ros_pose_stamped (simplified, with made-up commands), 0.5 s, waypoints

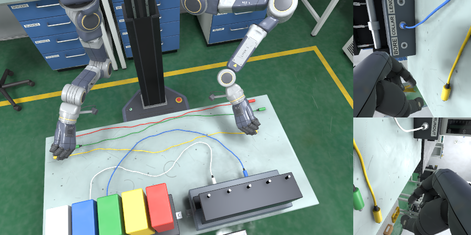R 468 -420 70, 19 -74 -65, 97 24 0, 12, tips 15 28 124, 15 66 126, 6 44 74, -10 40 66, -21 39 60. L 533 344 69, 30 70 -65, -92 39 -1, 11, tips 15 -28 125, 15 -66 126, 7 -43 74, -10 -40 66, -21 -39 60. Base. Camera 878 -53 943, -46 11 -88, 22 97 0
right_pose: {position: {x: 0.4683, y: -0.4203, z: 0.0700}, orientation: {x: 0.560, y: 0.714, z: -0.258, w: 0.333}}
right_gripper: {position: 0.0121}
right_thumb: {thumb_x: 0.0152, thumb_y: 0.0276, thumb_z: 0.1240}
right_index: {index_x: 0.0154, index_y: 0.0658, index_z: 0.1255}
right_middle: {middle_x: 0.0065, middle_y: 0.0436, middle_z: 0.0741}
right_ring: {ring_x: -0.0101, ring_y: 0.0400, ring_z: 0.0658}
right_little: {little_x: -0.0210, little_y: 0.0391, little_z: 0.0596}
left_pose: {position: {x: 0.5332, y: 0.3439, z: 0.0688}, orientation: {x: -0.502, y: 0.757, z: 0.229, w: 0.350}}
left_gripper: {position: 0.0114}
left_thumb: {thumb_x: 0.0149, thumb_y: -0.0282, thumb_z: 0.1248}
left_index: {index_x: 0.0153, index_y: -0.0658, index_z: 0.1255}
left_middle: {middle_x: 0.0066, middle_y: -0.0433, middle_z: 0.0738}
left_ring: {ring_x: -0.0096, ring_y: -0.0399, ring_z: 0.0659}
left_little: {little_x: -0.0210, little_y: -0.0387, little_z: 0.0600}
base: {forward: 0.0000, left: 0.0000, turn_left: 0.000}

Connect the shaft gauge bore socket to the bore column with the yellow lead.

right_pose: {position: {x: 0.4533, y: -0.4330, z: 0.0428}, orientation: {x: 0.645, y: 0.637, z: -0.301, w: 0.296}}
right_gripper: {position: 0.0116}
right_thumb: {thumb_x: 0.0159, thumb_y: 0.0283, thumb_z: 0.1240}
right_index: {index_x: 0.0153, index_y: 0.0655, index_z: 0.1255}
right_middle: {middle_x: 0.0063, middle_y: 0.0430, middle_z: 0.0736}
right_ring: {ring_x: -0.0102, ring_y: 0.0408, ring_z: 0.0652}
right_little: {little_x: -0.0213, little_y: 0.0392, little_z: 0.0590}
left_pose: {position: {x: 0.5233, y: 0.3504, z: 0.0422}, orientation: {x: -0.579, y: 0.698, z: 0.269, w: 0.325}}
left_gripper: {position: 0.0109}
left_thumb: {thumb_x: 0.0147, thumb_y: -0.0283, thumb_z: 0.1248}
left_index: {index_x: 0.0153, index_y: -0.0654, index_z: 0.1253}
left_middle: {middle_x: 0.0058, middle_y: -0.0435, middle_z: 0.0733}
left_ring: {ring_x: -0.0097, ring_y: -0.0399, ring_z: 0.0657}
left_little: {little_x: -0.0209, little_y: -0.0391, little_z: 0.0596}
base: {forward: -0.0001, left: 0.0000, turn_left: 0.000}
